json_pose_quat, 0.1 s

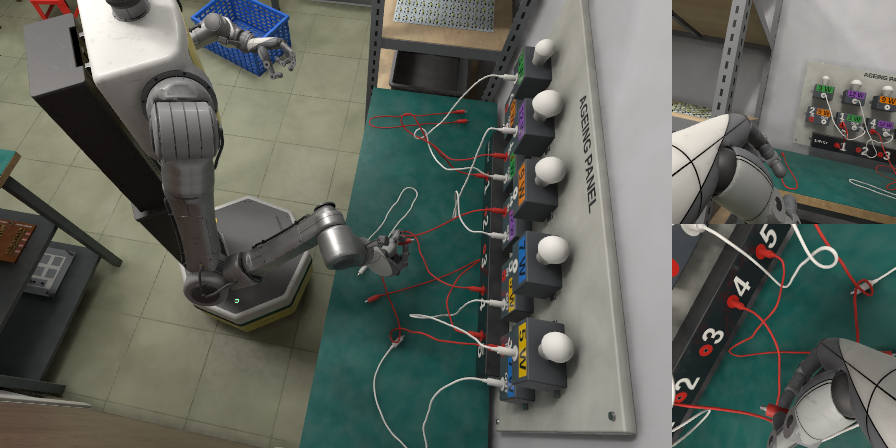R 440 -460 923, 80 46 -39, 6 -70 -71, 0, tips 18 39 123, 19 60 124, 7 49 68, -12 47 60. L 359 186 940, 17 -84 -52, -90 8 -42, 11, tips 17 -32 122, 18 -70 124, 7 -47 80, -11 -44 71. Base. Camera 142 -787 1868, 15 42 -90, 92 -38 -2
{"right": {"position": [0.440, -0.460, 0.923], "rotation": [0.359, -0.820, 0.149, -0.420], "gripper": 0.000, "thumb": [0.018, 0.039, 0.123], "index": [0.019, 0.060, 0.124], "middle": [0.007, 0.049, 0.068], "ring": [-0.012, 0.047, 0.060]}, "left": {"position": [0.359, 0.186, 0.940], "rotation": [0.202, 0.511, -0.706, 0.447], "gripper": 0.011, "thumb": [0.017, -0.032, 0.122], "index": [0.018, -0.070, 0.124], "middle": [0.007, -0.047, 0.080], "ring": [-0.011, -0.044, 0.071]}, "base": [0.000, 0.000, 0.000]}

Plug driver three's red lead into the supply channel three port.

{"right": {"position": [0.455, -0.445, 0.909], "rotation": [0.350, -0.807, 0.225, -0.420], "thumb": [0.020, 0.052, 0.118], "index": [0.022, 0.047, 0.117], "middle": [0.007, 0.048, 0.068], "ring": [-0.012, 0.047, 0.061]}, "left": {"rotation": [0.202, 0.511, -0.706, 0.446], "thumb": [0.016, -0.032, 0.122], "index": [0.018, -0.070, 0.123]}}
